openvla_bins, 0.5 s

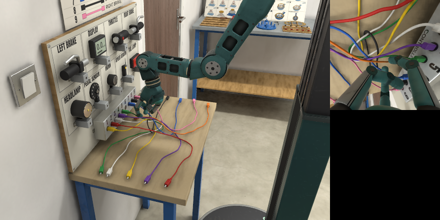R -84 19 1243, -29 71 63, -77 -57 28, 27, tips 0 30 106, 16 9 152, -16 9 153. Base. Camera 1511, 0 -87 -50

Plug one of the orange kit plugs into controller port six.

127 134 132 124 135 123 47 128 128 128 128 128 128 128 128 128 128 128 128
